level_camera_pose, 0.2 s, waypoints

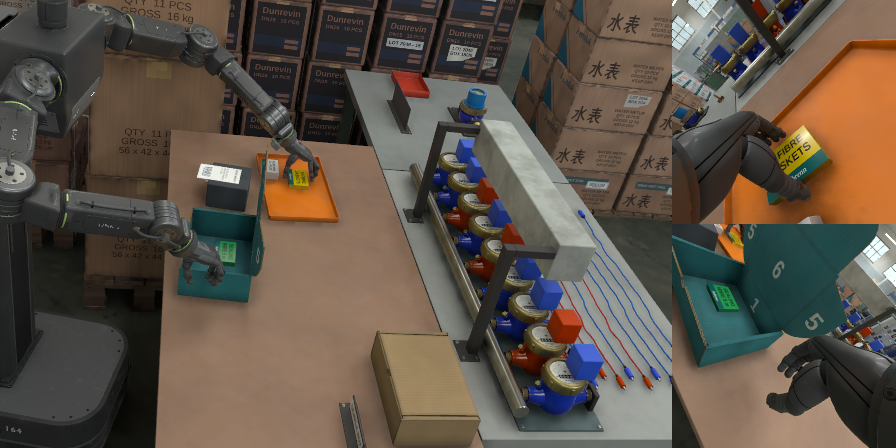R -106 1085 1339, 0 100 0, 85 0 52, 30, tips 12 18 104, 17 61 105, 3 61 105, -10 61 103, -24 63 92. L 98 1189 2005, 0 100 0, -99 0 -11, 70, tips 13 0 105, 17 -81 107, 3 -84 106, -10 -84 102, -23 -84 88. Base. Camera 2053, 10 55 83, 98 -18 0
R473771585500600500585500552030t500500500i500500500m500500500r500500500l500500500 L525797751500600500401500489070t500500500i500500500m500500500r500500500l500500500 B500500500

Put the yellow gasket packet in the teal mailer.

Rt500499500i500501501 L525799751500600500401500489074t500505499i500498499m500501500l500500501
